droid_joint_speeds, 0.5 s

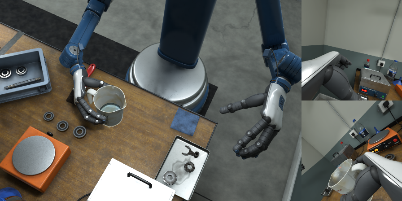R joints 13 16 -16 94 81 -44 21, 739 -14 948, -4 98 -21, 100 4 0, 107, tips 22 1 176, 30 130 178, 6 129 178, -18 128 173, -39 136 151. L joints 7 31 21 122 47 -64 45, 722 433 1163, 56 -57 -60, -82 -50 -29, 136, tips 21 15 175, 30 -148 177, 6 -149 178, -18 -150 173, -40 -147 146. Torso joints 458. Camera 1229 332 2029, -47 -17 -86, -45 89 7

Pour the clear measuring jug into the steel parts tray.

[0.00, 0.00, 0.00, 0.00, 0.00, 0.00, 0.00, 0.34, 0.004, 0.075, -0.008, -0.002, -0.036, 0.002, 0.000, -0.016, -0.002, 0.000, -0.007, 0.000, 0.000, -0.007, 0.002, 0.00, 0.01, 0.01, -0.02, 0.02, 0.01, -0.01, 0.00, 0.000, 0.000, 0.000, 0.000, 0.000, 0.000, 0.000, 0.000, 0.000, 0.000, 0.000, 0.000, 0.000, 0.000, 0.000, 0.000]
